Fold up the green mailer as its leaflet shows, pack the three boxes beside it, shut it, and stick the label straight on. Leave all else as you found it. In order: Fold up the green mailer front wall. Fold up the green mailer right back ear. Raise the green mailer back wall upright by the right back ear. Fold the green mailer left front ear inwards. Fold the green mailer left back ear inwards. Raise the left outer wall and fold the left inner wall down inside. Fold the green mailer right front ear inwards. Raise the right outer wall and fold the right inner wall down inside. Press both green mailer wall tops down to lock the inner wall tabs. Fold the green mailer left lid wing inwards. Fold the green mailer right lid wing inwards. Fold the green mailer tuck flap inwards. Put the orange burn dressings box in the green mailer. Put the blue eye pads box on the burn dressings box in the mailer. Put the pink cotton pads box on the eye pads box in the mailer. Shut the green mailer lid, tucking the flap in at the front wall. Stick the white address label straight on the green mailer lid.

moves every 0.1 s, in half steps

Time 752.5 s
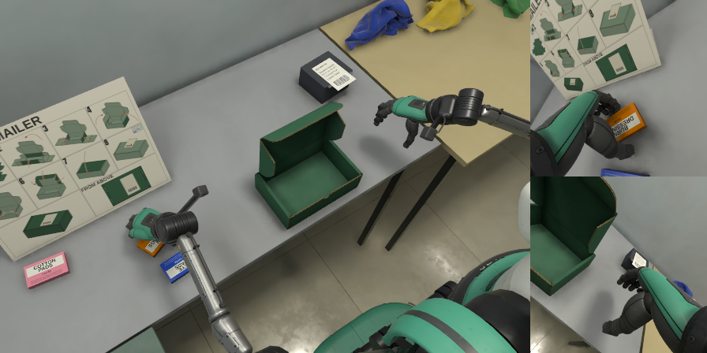C558 R587713421493600505432492573078t515500625i521593625m504593625r488594622l473592608e688685379 L439742361498600501585502448073t515498624i521409626m504409625r488409621l473407608e503694274

Lt500494500m500505500r500505500l500504502
Lt500493501i500504500m500505500r500505500l500504501
Li500506500m500505500r500505500l500505500
Lt500495500i500506500m500505500r500505500l499502500
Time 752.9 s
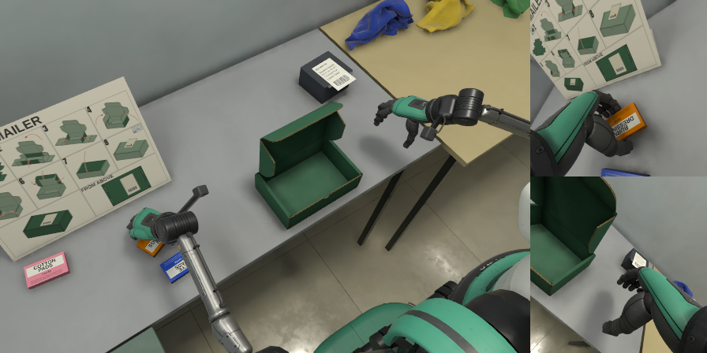C558 R587713421493600505432492573078t515500625i521593625m504593625r488594622l473592608e688685379 L439742361498600501585502448061t515492625i521416625m504416625r488416621l474416611e503694274

Li500505500m500505500r500505500l499499499
Lt500496500i500505500m500505500r500505500l499497498
Lt500496500i500505500m500505500r500505500l499497498
Lt500495500i500505500m500505500r500505500l499495498
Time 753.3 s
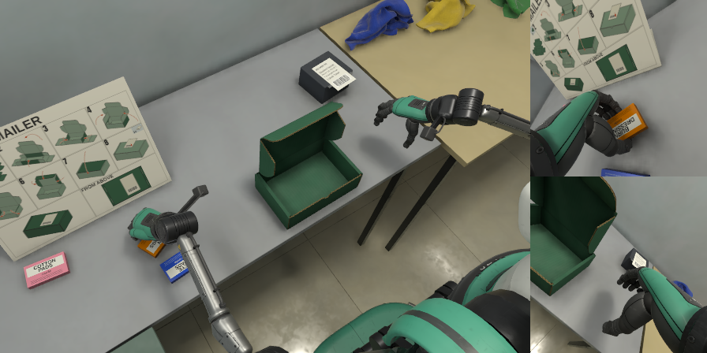C558 R587713421493600505432492573078t515500625i521593625m504593625r488594622l473592608e688685379 L439742361498600501586502448052t515489625i521421625m504422625r488422621l474418611e503694274

Lt500501500i500505500m500501500r500505500l499492498
Lt500497500i500501500r500501500
Lt500491500i500502500m500501500
Lt500486499i500503500m500503500
Li500504499m500503499r500501500
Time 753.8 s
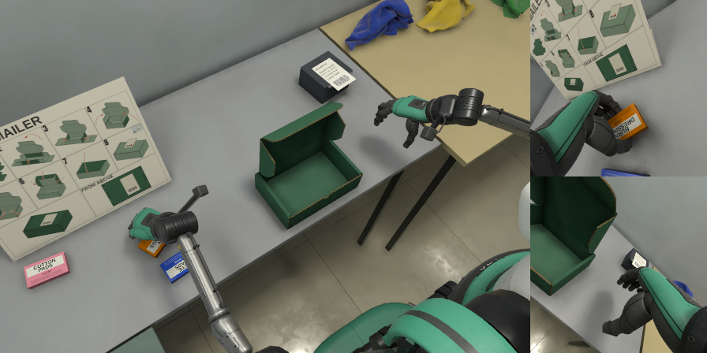C558 R587713421493600505432492573078t515500625i521593625m504593625r488594622l473592608e688685379 L439742361498600501586502448051t515488625i521422626m504422626r488423622l473410609e503694274

Lt500487498i500507499m500505499
hold
hold
L500470500
